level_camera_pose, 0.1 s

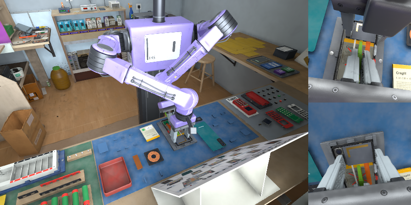R 116 583 489, 0 100 0, -91 0 -41, 57. L 97 574 547, 26 76 -60, -92 0 -40, 10. Base. Camera 618, 0 62 78, 100 0 0
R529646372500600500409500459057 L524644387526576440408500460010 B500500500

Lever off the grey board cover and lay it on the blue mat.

L524644387526576440408500460000
